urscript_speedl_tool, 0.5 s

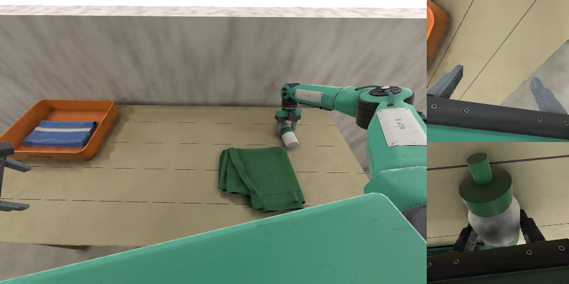R 374 636 557, 5 88 -47, 100 -1 9, 62. L -541 443 183, -2 99 17, 43 16 -89, 109. Base. Head -12 52. Camera 656, 0 79 61, 100 0 0

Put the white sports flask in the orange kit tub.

speedl(in_tool([0.000, 0.002, 0.000, 0.01, 0.00, -0.01]), a=5) # right
rq_move(128) # right
speedl(in_tool([0.000, 0.000, 0.000, 0.00, 0.00, 0.00]), a=5) # left
rq_move(3) # left
set_base([0.000, 0.000, 0.000])
set_head([0.00, 0.00])
